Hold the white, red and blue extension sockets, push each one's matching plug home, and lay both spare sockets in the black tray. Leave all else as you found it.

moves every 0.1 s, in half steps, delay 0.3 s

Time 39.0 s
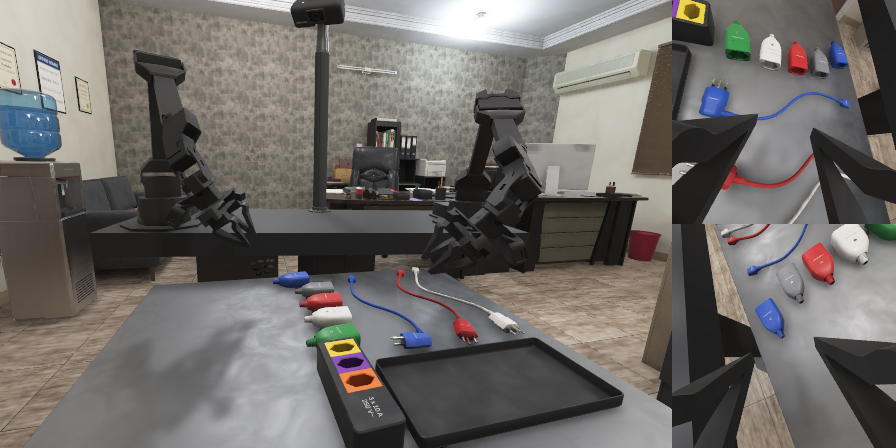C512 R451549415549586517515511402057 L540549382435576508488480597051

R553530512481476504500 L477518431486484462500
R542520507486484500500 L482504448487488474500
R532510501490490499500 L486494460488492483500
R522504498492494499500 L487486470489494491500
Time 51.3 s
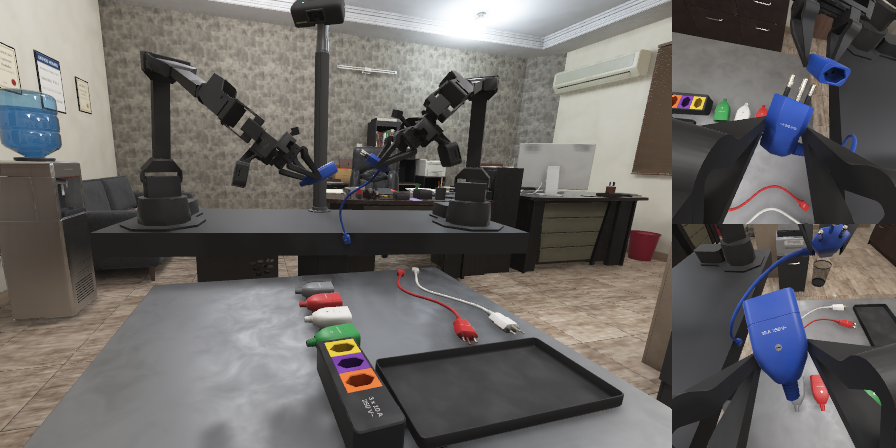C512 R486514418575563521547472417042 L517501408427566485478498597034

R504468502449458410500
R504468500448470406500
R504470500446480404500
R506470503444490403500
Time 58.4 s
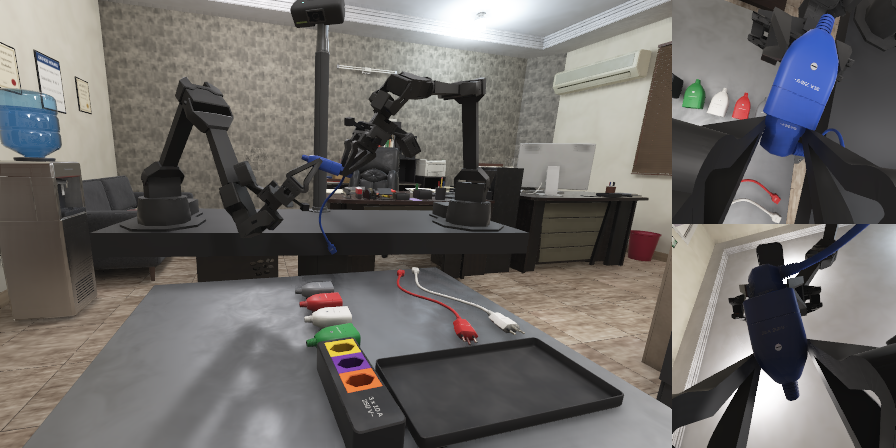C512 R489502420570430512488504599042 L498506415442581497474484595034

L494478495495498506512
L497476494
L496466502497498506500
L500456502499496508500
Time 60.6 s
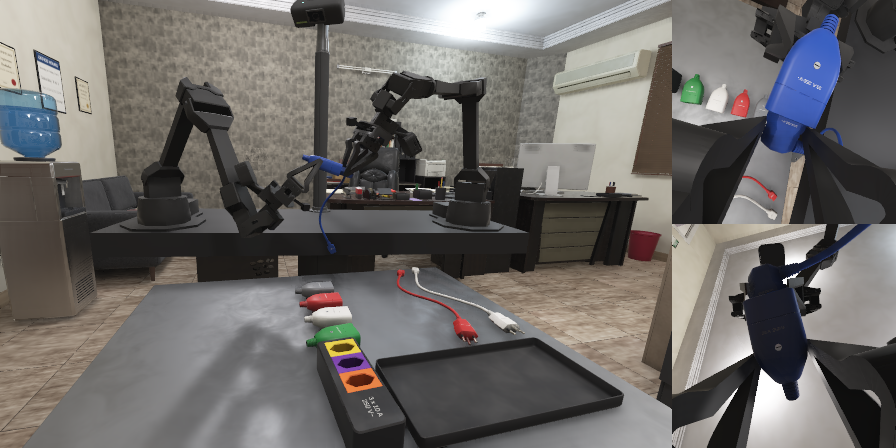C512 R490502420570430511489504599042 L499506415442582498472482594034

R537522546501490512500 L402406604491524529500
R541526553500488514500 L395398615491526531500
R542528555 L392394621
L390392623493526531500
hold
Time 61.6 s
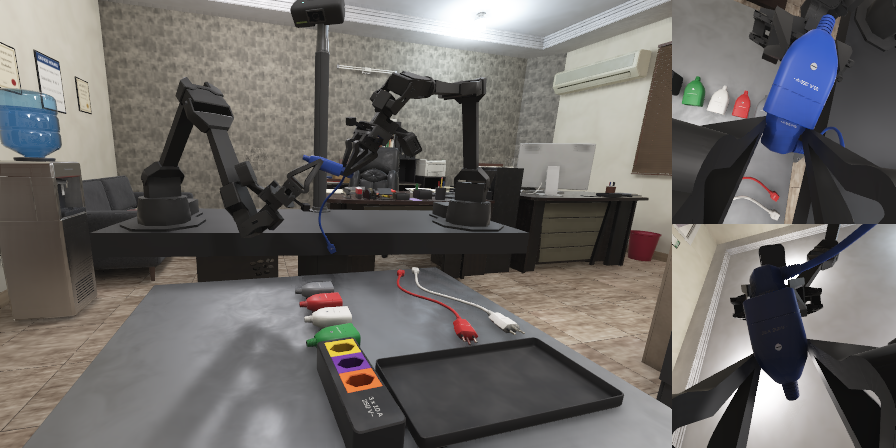C512 R490502420571430511489504599042 L498506415442582498473483595034

L494476499
hold
R494476497497502494500 L503478490496498504500
R491468493497502492500 L514484481496494502500
R489464493497504490500 L519484478
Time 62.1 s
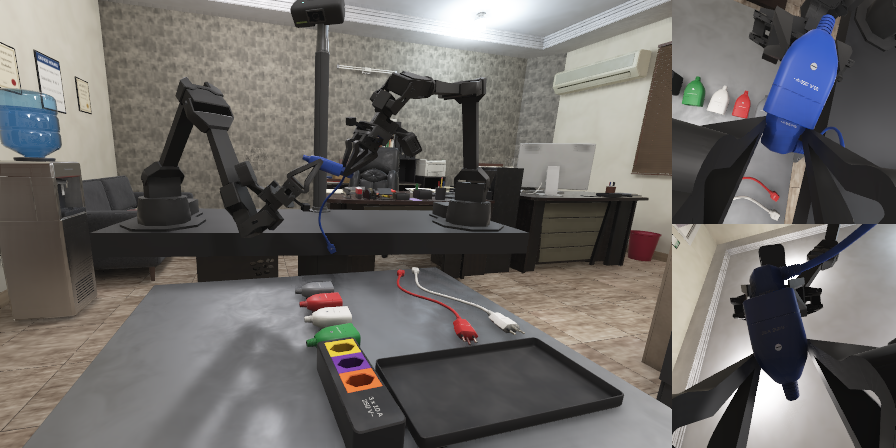C512 R490502420571430511489504599042 L499506415442581498473483595034

L519484478496494500500
R492468495497502492500 L510480485496496502500
R498474502497502494500 L498470496495498506500
R500476504496500496500 L494468499495500506500
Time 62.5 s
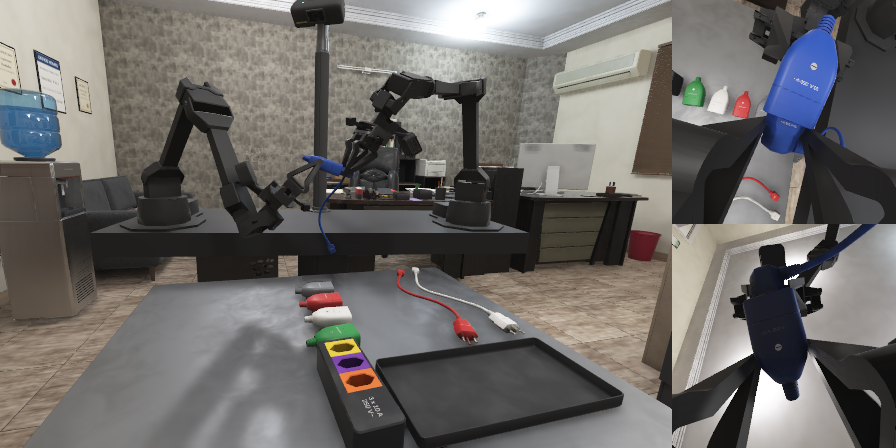C512 R490502420571430510489504599042 L499506415442581498473483595034

hold
L494468501
hold
L494468499495500506518
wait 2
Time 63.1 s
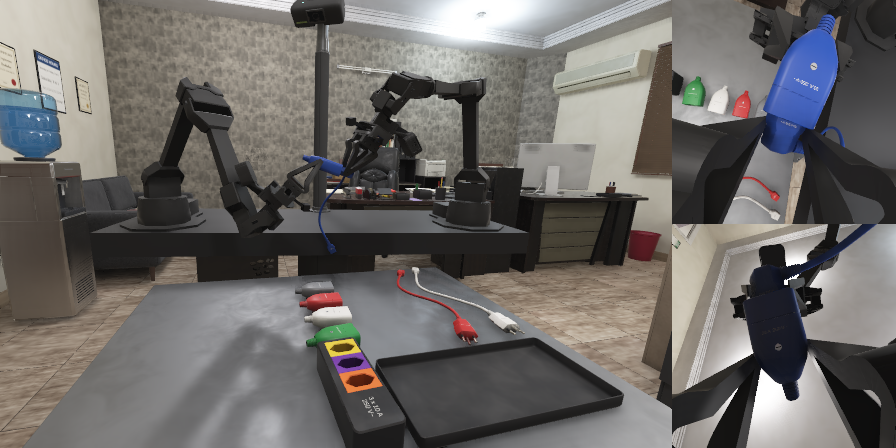C512 R490502420571430511489504599042 L499506415442582498473483595034

hold
L492466501
L498450500493500507500
L508426499493498509500
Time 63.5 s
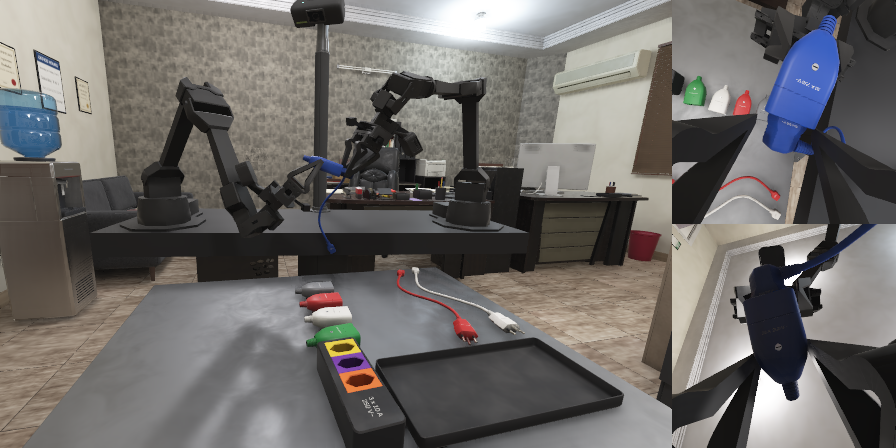C512 R490502420571430511489504599042 L499506415442582498473484595052

L533410496493496509500
L563400491493492511500
R496472500502492500500 L593422474491482511500
R492468495509482511500 L619460461491472513500
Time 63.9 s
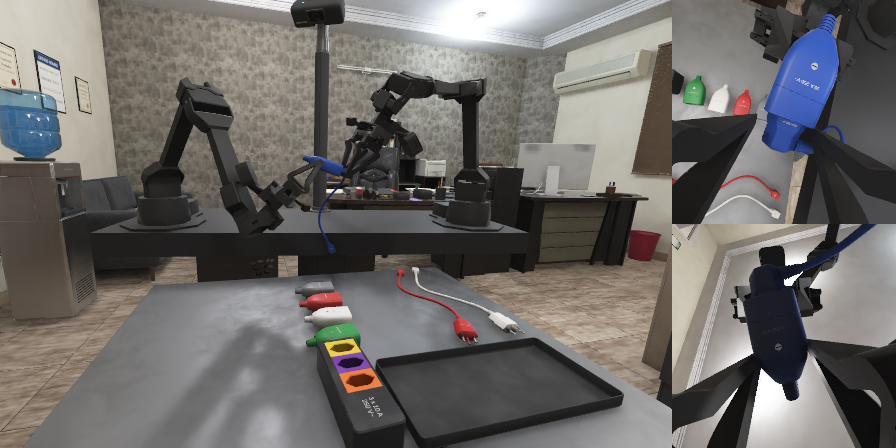C512 R490502420571430511489504599042 L499506416443582498473483595052

R489464487519466528500 L628494454487466513500
R482458476525454543500 L632510450485462512500
R479456468532446560500 L634516448483458512500
R478456463534446572500 L636516448483458510500
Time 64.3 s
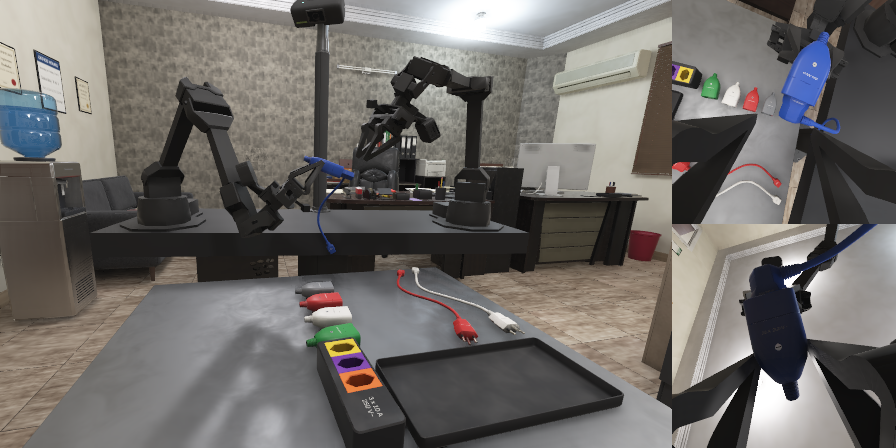C512 R490503420573432512485501599042 L510497413440580493467484593052

R478458461535454584500 L637516446481456510500
R478460461532468594500 L635514446481456508500
R478458459527486600500 L630514448479456506500
R477456455523504601500 L624514449479458504500
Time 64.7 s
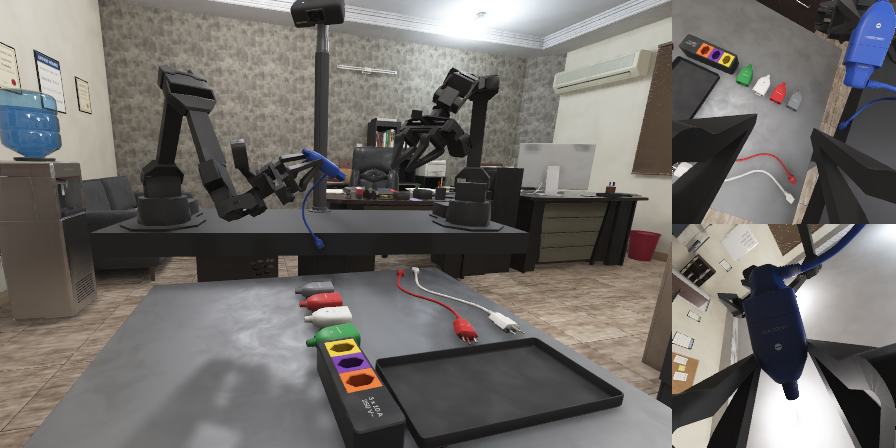C512 R489501416586454523461472588042 L531503405440576475449488585052

R477458451521528599500 L611512456480462502500
R477458449518546592500 L597508462482466500500
R472462447517566580500 L575502472486472500500
R467466450521578569500 L556494480488480499500
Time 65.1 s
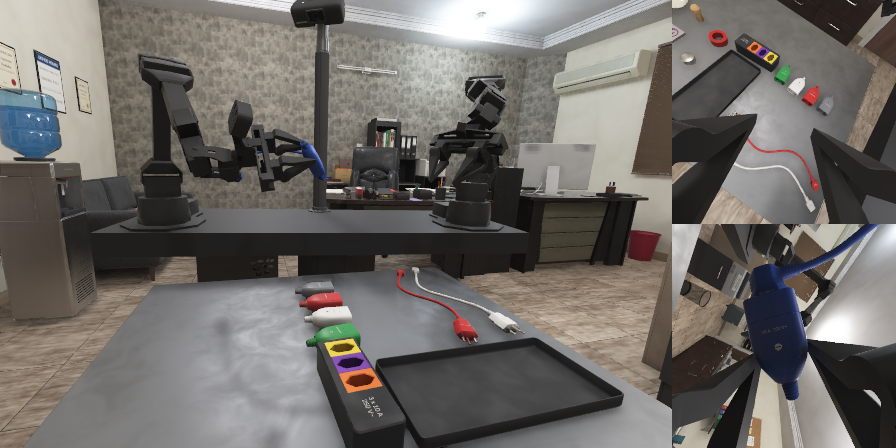C512 R485500410595500531477433571042 L552509397447573456431493572052

R465468456527588549500 L540488484490486499500
R462466460533592532500 L527484489
R457470467540592516500 L517482492
R450482480552588506500 L511482493
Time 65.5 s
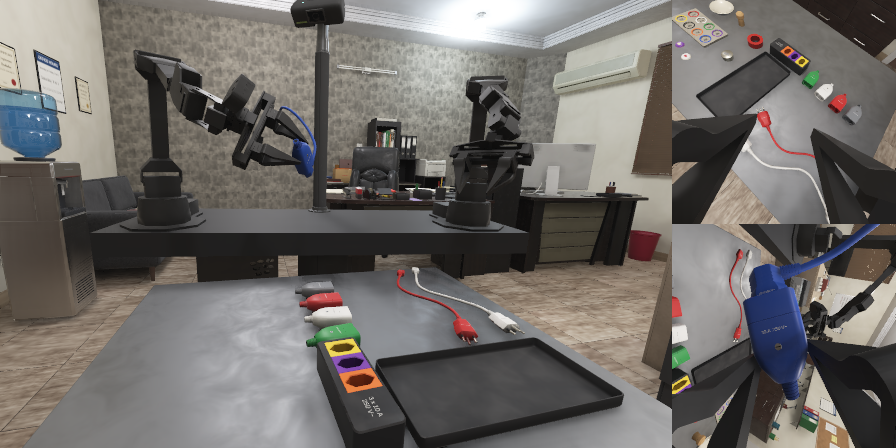C512 R481501403588546508535423554042 L565513392456570445421498561052

R447494492564584501500
R443506504574578500500
R447516510580572503500 L504482496
R448526514584568507500
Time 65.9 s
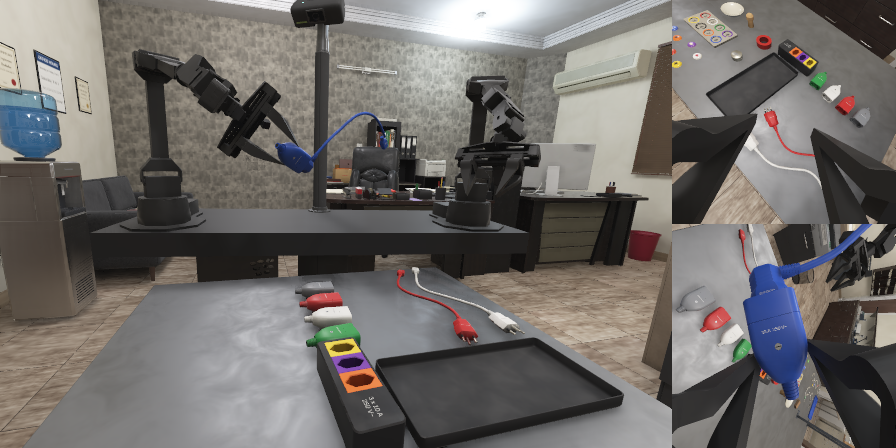C512 R474501397575563480565424504042 L567513391458570443419499559052

R447546524585568511500
R450570539587568517500
R458594554580562519500
R467614565572554520500
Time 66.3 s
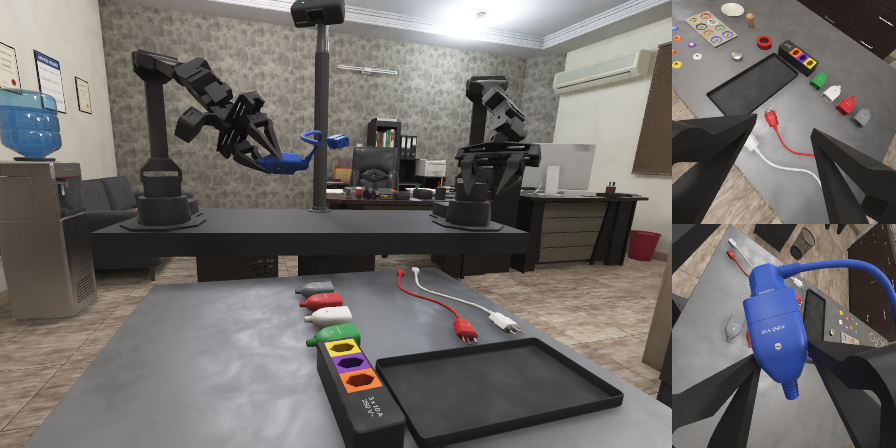C512 R466507399564575482556439444042 L568513391458570442419499559052

R481620566555542516500
R493624566539530512500
R505622563521518508500
R512620558509508507500
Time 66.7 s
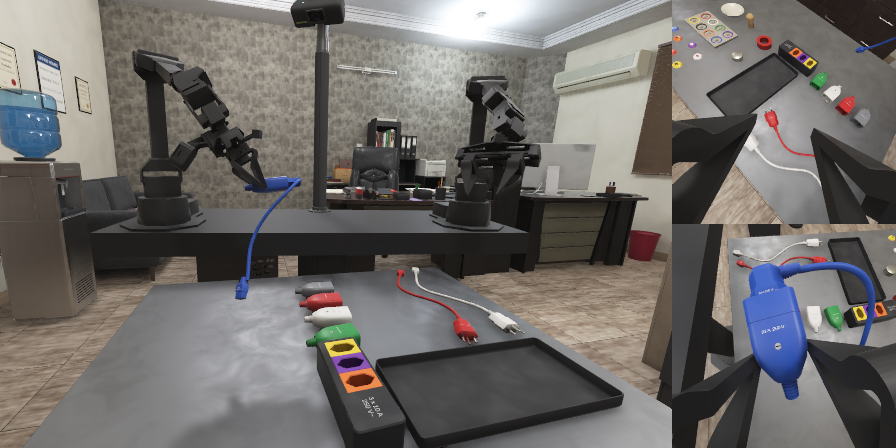C512 R459521406552586499533479408042 L568513391458570442419499559052

R515608550501502506500
R513592544495498506500
R510570533495498506500
R510550523496498504500
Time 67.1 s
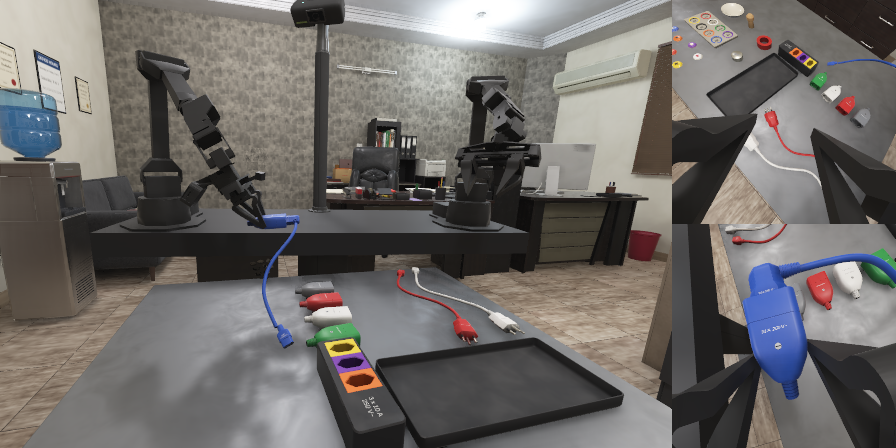C512 R458541416546589507521497402042 L568513391458570442419499558052

R508532515496498502500
R507518509
R506508505
R506502503498500500500
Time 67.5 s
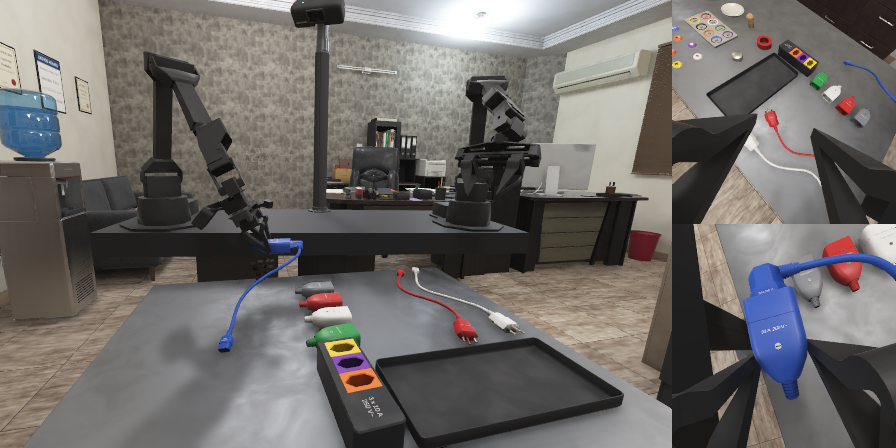C512 R459555422542591507522497402042 L568513391458570442419499558052

hold
hold
hold
R507510507
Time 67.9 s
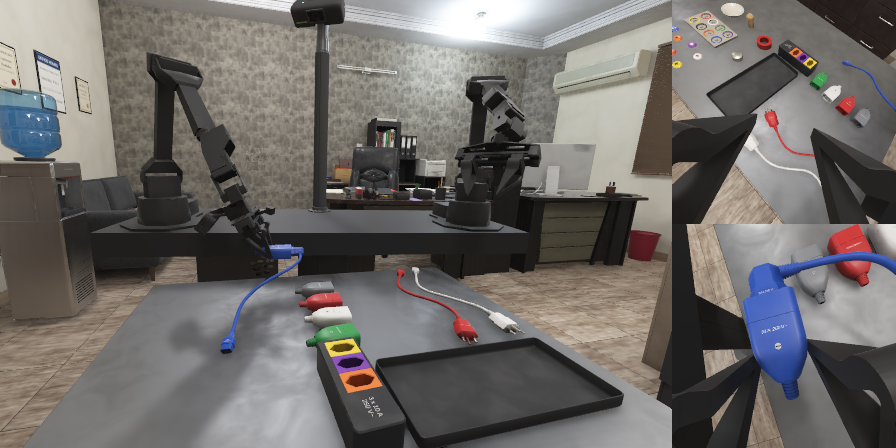C512 R459558423541591506522496403042 L568513391458570442419499558052

R508528515
R508550521
R508564523
R511562513
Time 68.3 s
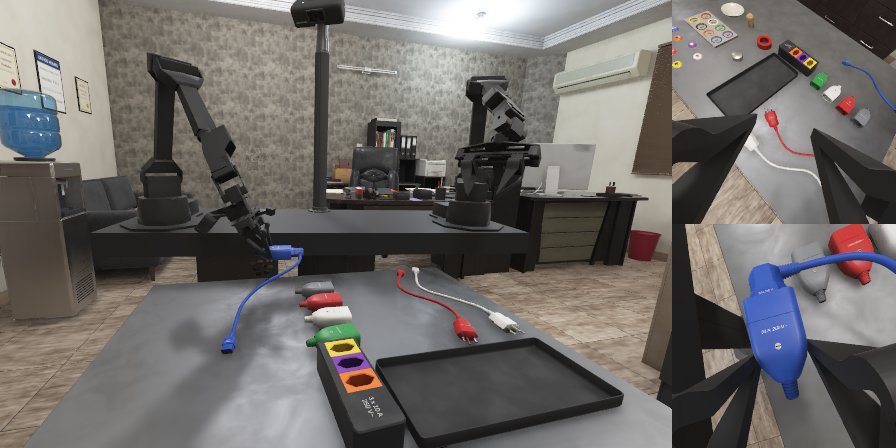C512 R459558423541591506522496403042 L568513391458570442419499558052

R511554505
R512540499
R512528497
R515516496
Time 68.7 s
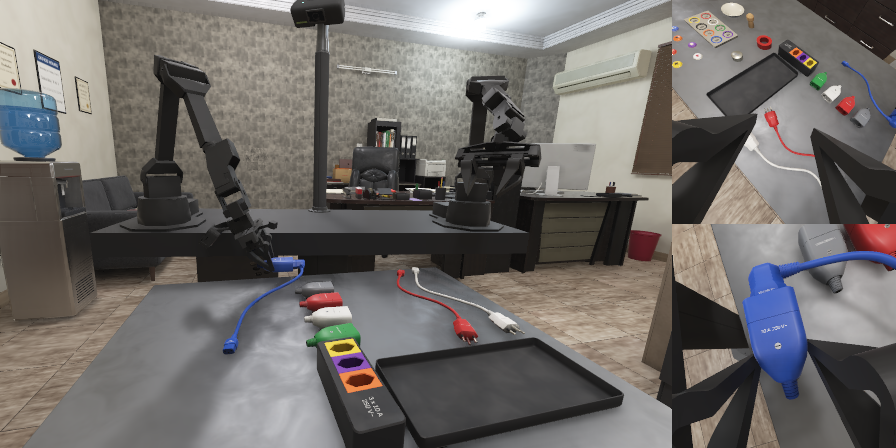C512 R460568426541591506523496403042 L568513391458570442419499558052

R517506494496500496520
hold
hold
R515492496
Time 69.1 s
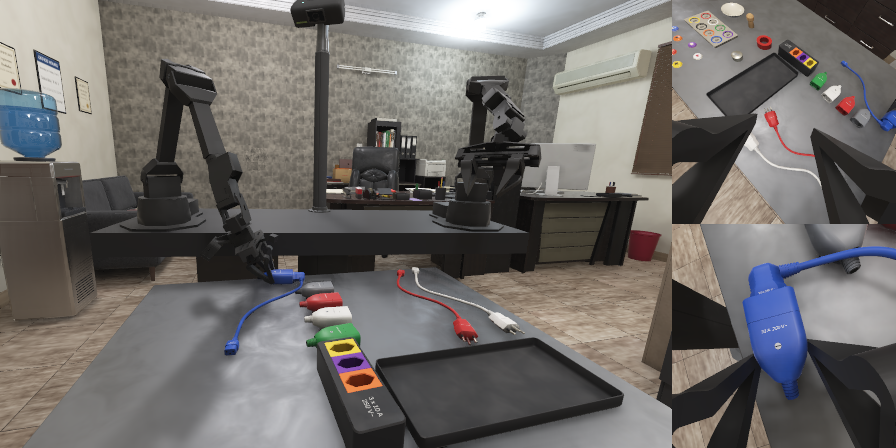C512 R459575427540591506522497403042 L568513391458570442419499558052

hold
hold
R511474495 L497496494495496506500
R509454493498502496500 L491512493495492510500
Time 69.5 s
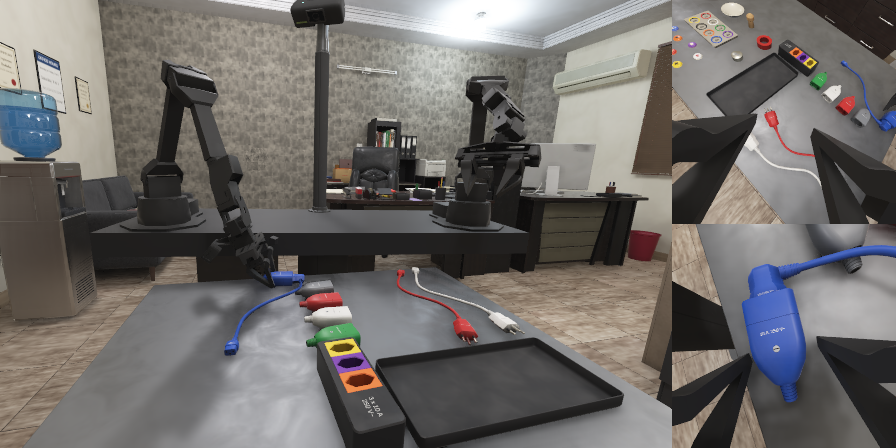C512 R460576427540591506522496403062 L568513391458570442419499558052

R509430491 L487532489495486513500
R509410487495500491500 L483552486494480515500
R508396481495496491500 L482566484497474512500
R510392467497494490500 L484574482499468506500
R526418446499494494500 L484580480504462498500
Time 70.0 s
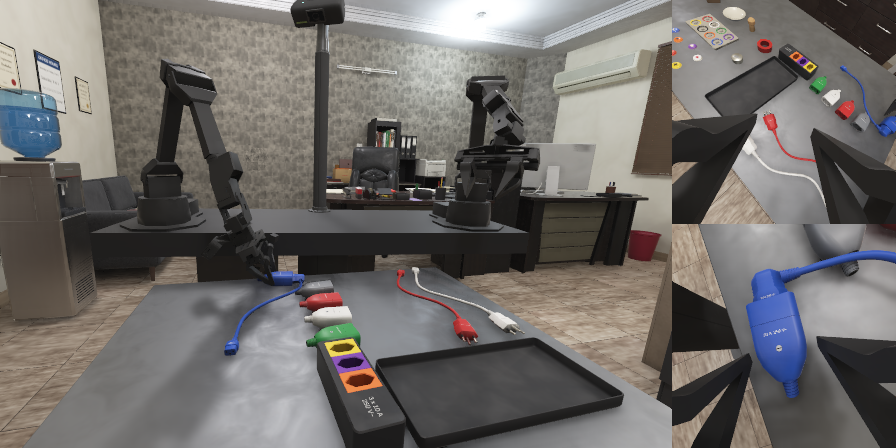C512 R460573427540591506521498402062 L567515390457568440417498556052

R548450427498494496497 L482580476507462493500
R554476425498496498500 L484566480509468491500
R549494439 L486548484509476491500
R542498448498498500500 L486524482505482492500
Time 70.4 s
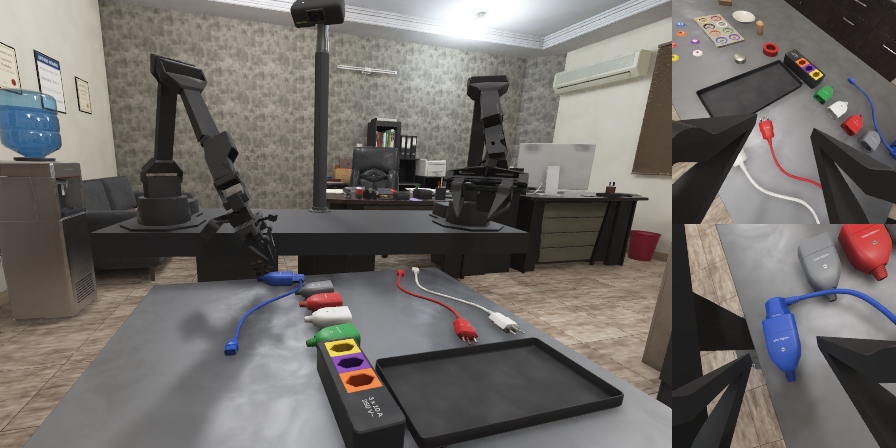C512 R460561424542591508523498403062 L565527387464565433410496544052

R539496454498498498500 L486518484507486493500
R539494452 L486518484509484495500
R549496439496498498500 L484532484517478496500
R561498422494498499497 L482550482527472493500
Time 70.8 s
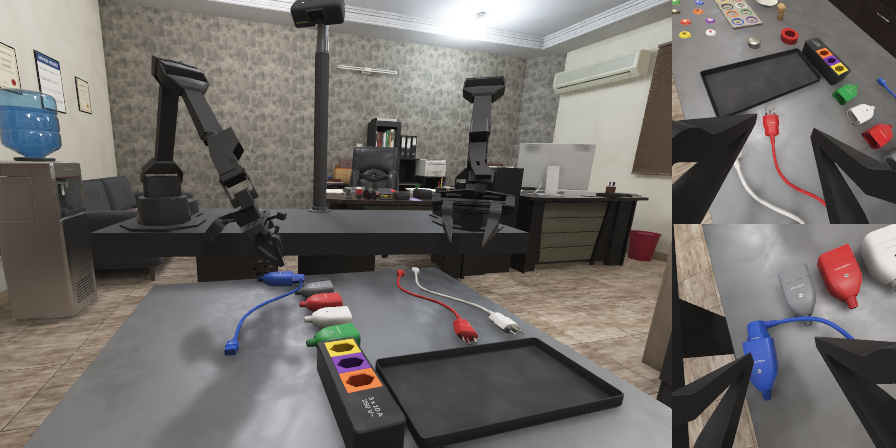C512 R467559415541591509525498403059 L563539386478572434405500530052

R568498413492496501500 L478564483537472492500
R568496415492496501500 L477570485543470497503
R558494426492496499500 L479562488542472503500
R547492437 L483548488537476508500
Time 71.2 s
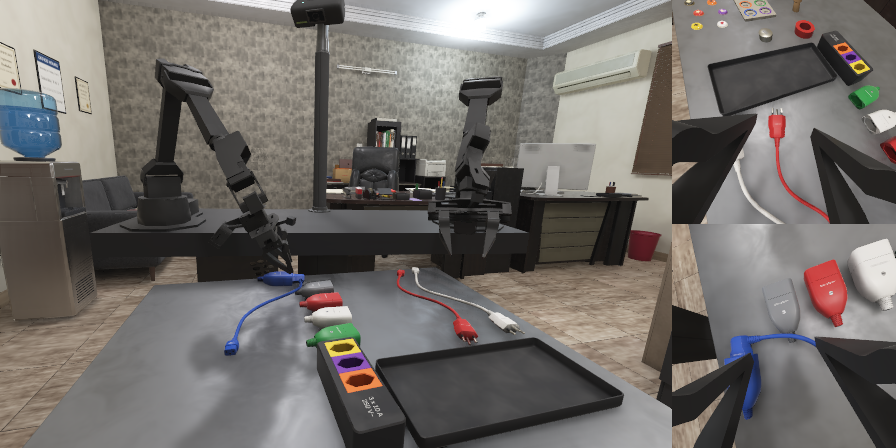C512 R473561408540591510527498404057 L563546385489578439402503522052

R536490450494498497500 L485530486527482509500
R529486459494500497500 L490514483519486510500
R522484468 L494504481511490507500
R519482476 L494496481505494507500
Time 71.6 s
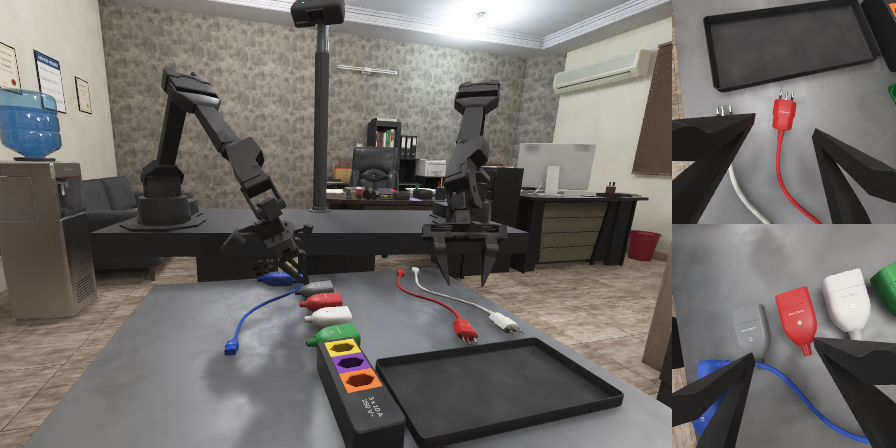C512 R482563398538592508530496405056 L561558385499591459400503509055

hold
hold
hold
hold
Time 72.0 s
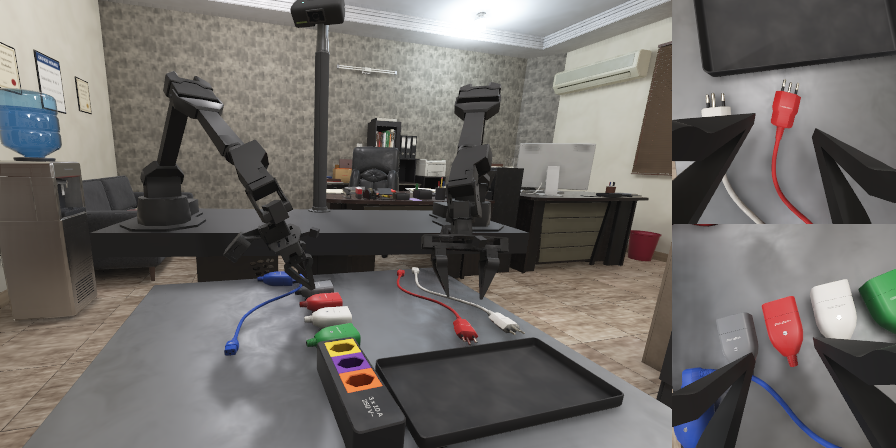C512 R484564395538592508531496405056 L560563385498595469400499503055

R519496492494500495500 L504504486498498504500
R527508495495498493500 L505522489500496504500
R532522497 L506534481498496504500
R534526502495496493500 L503534474
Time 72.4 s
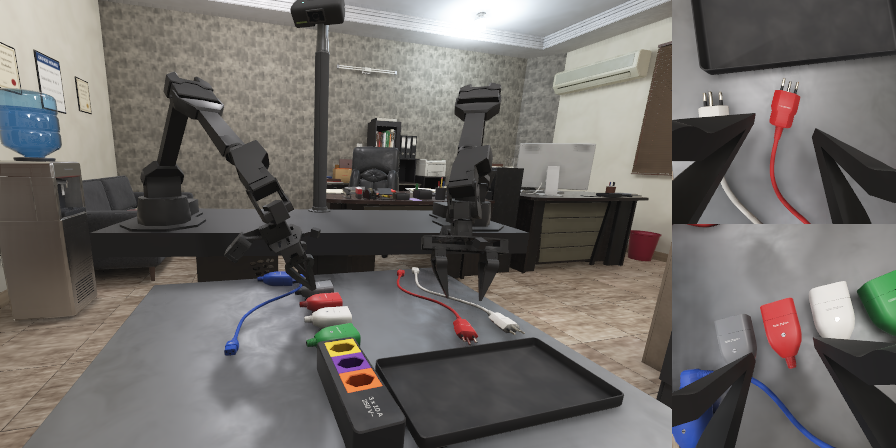C512 R485564394538592508531495405056 L559563385497595470400498503055

R532524499 L497530470494498503500
R530522497 L496524467
R527514495 L495518469
R525508495 L497510474
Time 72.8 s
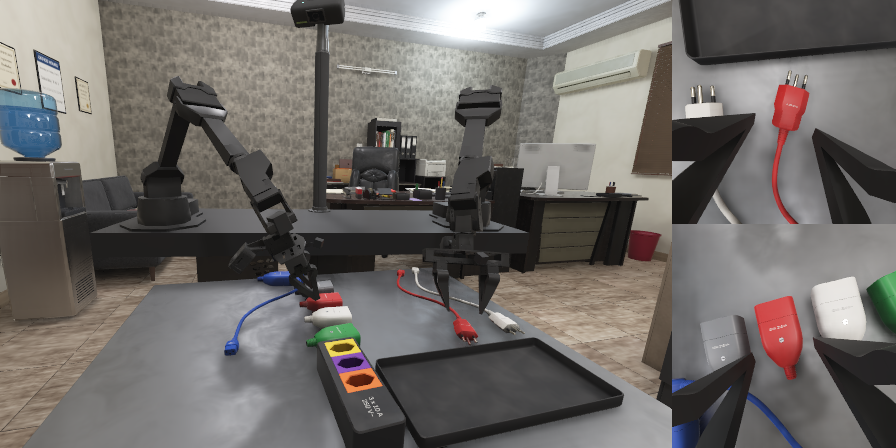C512 R487570395538592507531494405056 L560570384497596471400498502055

R521500496 L497502475
R521494496 L496496477
L496490479494498501500
hold
